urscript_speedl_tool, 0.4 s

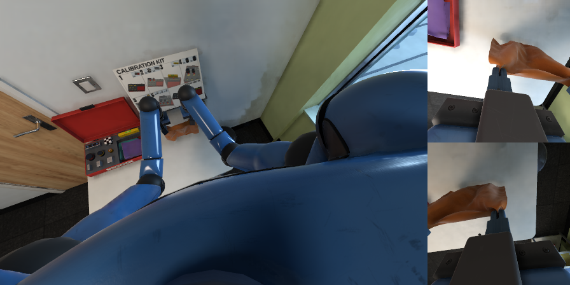R -119 708 457, -2 100 8, 93 -1 38, 3. L -270 708 397, -4 100 8, 93 1 37, 3. Base. Head -22 66. Camera 942, 0 91 41, 100 0 0

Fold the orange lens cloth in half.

speedl(in_tool([-0.067, 0.000, 0.049, 0.00, -0.12, 0.00]), a=5) # right
rq_move(245) # right
speedl(in_tool([-0.067, 0.000, 0.050, 0.00, -0.11, 0.00]), a=5) # left
rq_move(245) # left
set_base([0.000, 0.000, 0.000])
set_head([0.00, 0.00])
